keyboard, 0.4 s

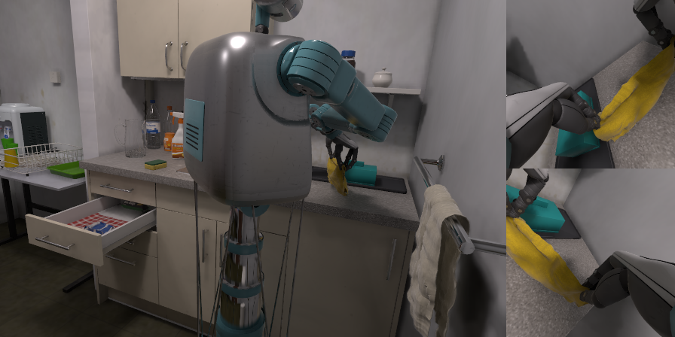R 369 271 1162, 3 100 0, 100 -3 8, 0, tips 14 34 125, 21 48 125, 3 48 126. L 375 270 1362, 3 100 0, -99 3 13, 0, tips 14 -40 125, 21 -46 124, 4 -50 126. Base. Camera 706, 1 25 97, 100 -5 0

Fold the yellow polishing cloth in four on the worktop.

R> d14 r22 s7 q9 L> a16 r22 s8 q8
